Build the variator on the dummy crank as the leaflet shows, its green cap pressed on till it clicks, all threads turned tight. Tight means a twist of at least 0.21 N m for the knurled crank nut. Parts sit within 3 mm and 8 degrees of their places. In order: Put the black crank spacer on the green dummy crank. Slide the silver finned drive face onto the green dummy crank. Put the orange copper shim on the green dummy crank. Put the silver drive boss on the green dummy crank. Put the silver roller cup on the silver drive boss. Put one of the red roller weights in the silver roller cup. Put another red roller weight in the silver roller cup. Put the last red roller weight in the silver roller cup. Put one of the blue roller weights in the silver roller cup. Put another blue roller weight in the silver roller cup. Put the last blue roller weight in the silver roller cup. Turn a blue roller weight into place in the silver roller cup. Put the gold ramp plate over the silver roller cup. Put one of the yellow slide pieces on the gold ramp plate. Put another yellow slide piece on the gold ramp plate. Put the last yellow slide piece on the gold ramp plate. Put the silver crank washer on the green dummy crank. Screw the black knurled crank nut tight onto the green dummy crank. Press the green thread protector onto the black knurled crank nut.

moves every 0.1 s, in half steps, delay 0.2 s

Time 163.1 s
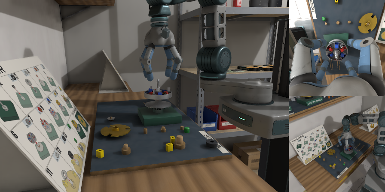C513 R511524439500600500420500561090t500446657i554500657m500554657r446500657e567450483

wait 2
Rt500498501i504500501m500502501r496500501
Rt500488503i518500502m500512503r482500502
Rt500475503i538500499m500525503r459500497
Rt500467500i553500489m500532500r442500486
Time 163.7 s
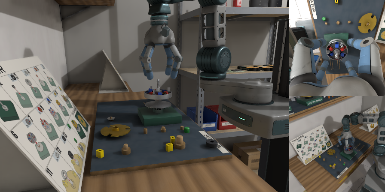C513 R511523439500600500420500560092t500444658i556500658m500555658r444500658e567450483

Ri552500481m500527498r448500480
Rt500484497i533500484m500518497r468500483
Rt500494498i519500487r485500489
Ri509500493
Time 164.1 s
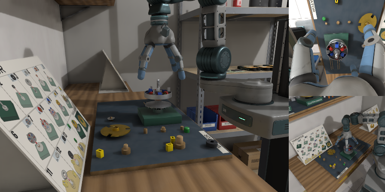C513 R511523439500600500420500560158t500411659i611500648m500587659r386500646e567450483

Rr496500497
R498500504500494500500t500511500m500489500
R492500509500482500500t500512500
R487500517500464500500t500511500m500489500
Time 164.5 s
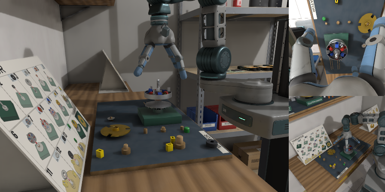C513 R511523439500600500420500560161t500407658i623500639m500593658r377500639e567450483

R484502521500448500500t500510499m500490499
R485502522500438500500t500511500m500490500
R484500521500434500500t500511500m500490500
R484500521501432502500t500512500m500489500
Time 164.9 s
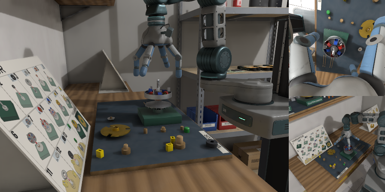C513 R508524442500600500406500534137t500423658i624500638m500578658r376500638e566451483

R484500521501432502500t500512500m500489500
R486502520500438500500t500511500m500490500
R488502519500450500500t500512500m500489500
R488500516500464500500t500512500m500489500
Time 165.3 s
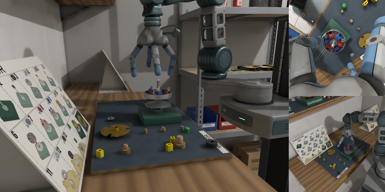C513 R505524446500600500401500490113t500436658i624500638m500567658r376500638e566451484

R492498509500478500500t500512500m500489500
R496500505t500512500m500488500
R499502503500498500500t500512500m500488500
Rt500513500m500487500
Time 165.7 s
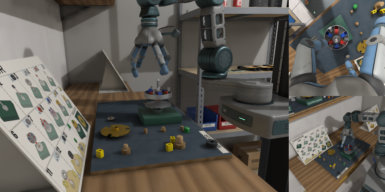C513 R502524449500600500408500461083t500452658i624500638m500554658r376500638e565451485

R500500500t500513500m500487500
Rt500513500m500486500
Rt500512500m500486500
Rt500506499m500486499
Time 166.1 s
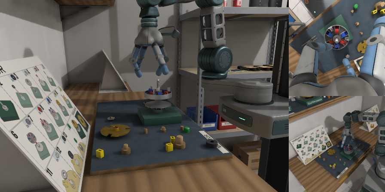C513 R502524450500600500408500461053t500468658i624500638m500539658r376500638e565451485

Rm500496499
Rt500510496i498500501m500487494r502500502
Rt500501500i500500499m500497499r501500500
Rt500507497i498500502m500487495r502500502
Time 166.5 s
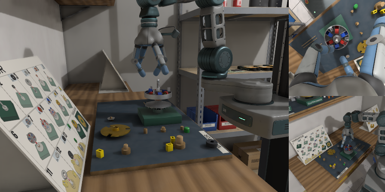C513 R502524450500600500408500461032t500476657i624500638m500527657r376500638e565451485

Rt500511494i495500504m500480490r504500504
Rt500497502i498500502m500504503r502500502
R500508500t500497502i501500499m500504502r499500499
R500522500t500490505i504500496m500513507r497500497
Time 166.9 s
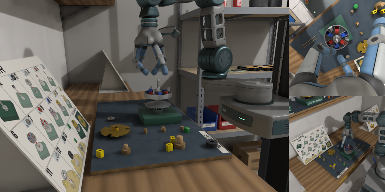C513 R502524450500600500408500461005t500487652i621500641m500511651r379500641e565451485

R500534500m500506503r497500497
R500538500i502500498
R500530500
R500518500
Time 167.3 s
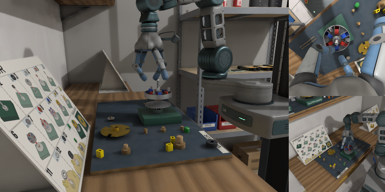C513 R502529450500600500408500461025t500478657i623500638m500522657r377500639e564451485

R500508500
hold
hold
hold
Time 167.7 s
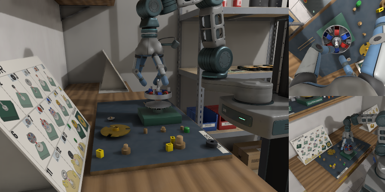C513 R502533450500600500408500461026t500477657i624500638m500522657r376500638e563451484

hold
R500514500
R501526497500502500500
R501526497500504500500e494506501
R500518500e495506503
R501510502
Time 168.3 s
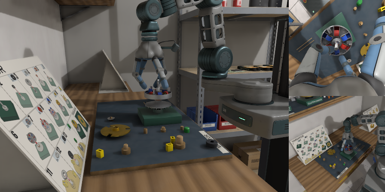C513 R502536449500600500408500462026t500477657i624500638m500522657r376500638e563452484

hold
hold
hold
Rt500503501m500496500
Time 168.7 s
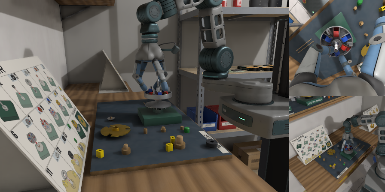C513 R503537449500600500407500463025t500479656i624500638m500522657r376500638e562452484

R497506499501500502500
R497506499m500496500
Rt500504500m500496500
Rm500496500
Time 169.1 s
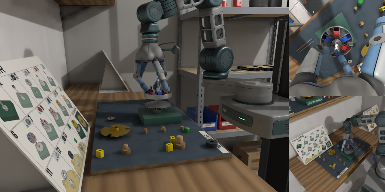C513 R503537449500600500407500463019t500481657i624500638m500519657r376500638e562452484

Rt500499500m500496500
Rm500495500
Rm500495500
Rt500499501m500495500
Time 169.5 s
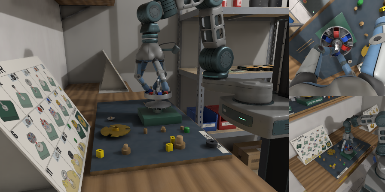C513 R503537449500600500407501463014t500482657i624500638m500515657r376500638e562452484

Rt500498501m500495500
Rm500495500
Rm500497500
Rt500502499i499500501m500496497r502500502
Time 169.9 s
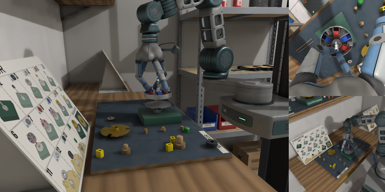C513 R503537449500600500407500463009t500481657i624500638m500510657r376500638e562452484

Rt500504499i497500503m500495496r506500505
Ri495500504r507500506
Rt500504499i494500505r507500505
Ri493500505r507500505
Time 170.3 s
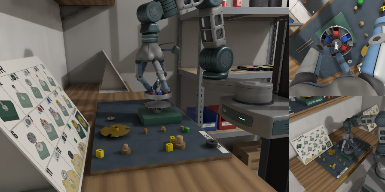C513 R503537449500600500407500463006t500481656i622500639m500506656r379500641e562452484

Ri494500504r507500505
Ri495500504r506500504
Rr505500504
Ri497500502r505500503
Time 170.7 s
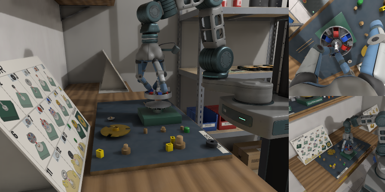C513 R503537449500600500407500463005t500482657i615500645m500506655r387500647e562452484

Ri495500503r505500503
Ri495500503
Ri497500502
Ri498500502r501500501
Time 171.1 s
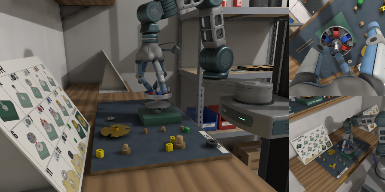C513 R503537449500600500407500463005t500482657i611500648m500506655r393500651e562452484

Ri498500502
Ri497500502
Ri497500502
hold
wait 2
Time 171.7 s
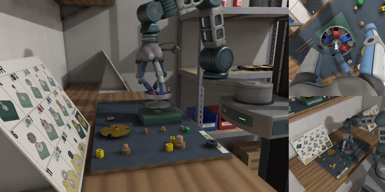C513 R503537449500600500407500463005t500482657i607500651m500506655r394500652e562452484

hold
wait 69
R497502499t500502499i502500499m500499499r498500499
R497498499t500499500i509500494m500507501r491500494
Rt500495501i516500489m500516503r486500490
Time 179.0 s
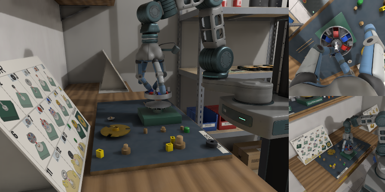C513 R503537449500600500407500463005t500482657i606500652m500506655r394500652e562452484

R500496500t500494502i516500488m500517503r486500490
Rt500496501r488500491
R500496500
R500486500m500503500
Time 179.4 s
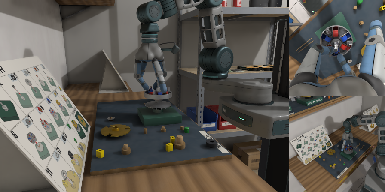C513 R502537449500600500407500463019t500479657i619500643m500517657r383500644e562452484

R500478500i501500499
R500478500
R500484500
R500492500
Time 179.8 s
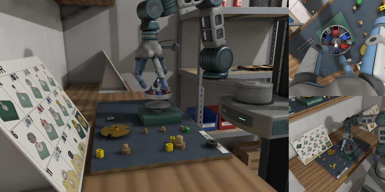C513 R502534449500600500407500463027t500477657i623500639m500523657r376500638e563452485

hold
R500500500
hold
hold
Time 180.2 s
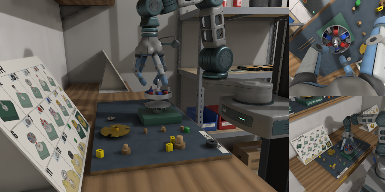C513 R502532449500600500407500463027t500477657i624500639m500523657r376500638e563452485

R500488500
R500476500
R500470500
R500472500
R500478500
